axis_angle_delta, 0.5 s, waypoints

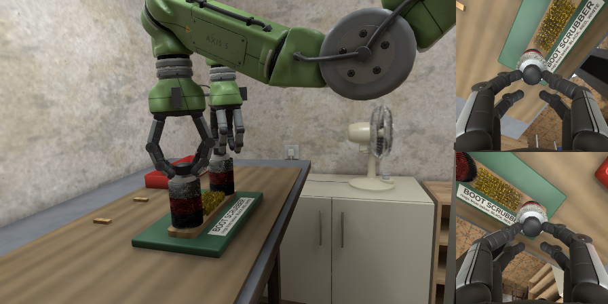R 403 -65 148, 0 0 -100, 57 -82 0, 28, tips 19 -22 147, 18 22 146, -18 21 146, -18 -20 147. L 409 142 149, 0 0 -100, -88 -48 0, 27, tips 19 21 147, 18 -22 146, -18 -21 146, -18 20 146. Base. Camera 151 604 267, 34 -92 -18, -94 -34 -6

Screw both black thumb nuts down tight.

right position: -0.2 1.2 0.0; rotation: 0.01 0.00 -1.00 39.8; gripper: 0.6; thumb: 0.0 3.7 -2.1; index: 0.0 -4.9 -3.3; middle: 0.0 -4.9 -3.3; ring: 0.0 5.0 -3.5
left position: 1.2 0.2 0.0; rotation: 0.00 0.00 -1.00 39.8; gripper: 0.6; thumb: 0.0 -4.2 -2.7; index: 0.0 5.4 -3.9; middle: 0.0 5.3 -3.9; ring: 0.0 -5.3 -4.0
base: 0.0 0.0 0.0
